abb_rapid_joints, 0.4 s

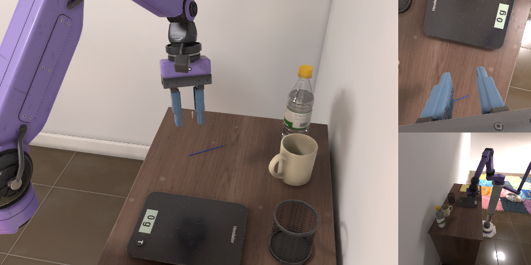R joints 32 -55 39 90 -13 66 -37, 482 39 181, -12 -28 -95, -92 38 0, 34. Camera 129 -543 687, 43 66 -62, 83 -55 -1
MoveAbsJ [31.6,-54.9,38.6,89.6,-13.5,65.8,-37.0], vmax, fine, tool0;
g_MoveTo 34.3;

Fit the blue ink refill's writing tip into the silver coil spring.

MoveAbsJ [30.7,-63.2,46.3,89.6,-35.0,56.5,-54.2], vmax, fine, tool0;
